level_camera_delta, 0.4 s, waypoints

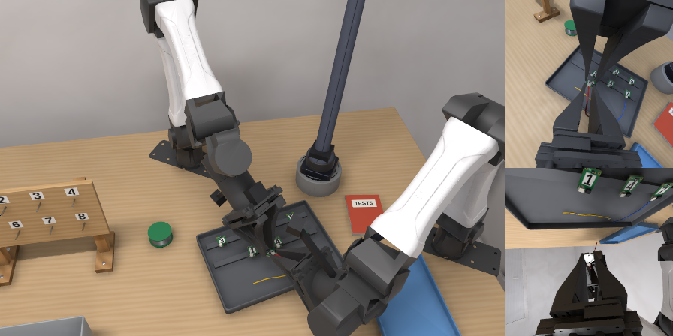R 23 704 490, 55 63 -54, 70 1 72, 17. L 45 690 463, -59 60 55, 69 1 72, 13. Camera 795, 0 71 70, 100 0 0

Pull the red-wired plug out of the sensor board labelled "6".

R500500500500500500495 L500500500500500499494
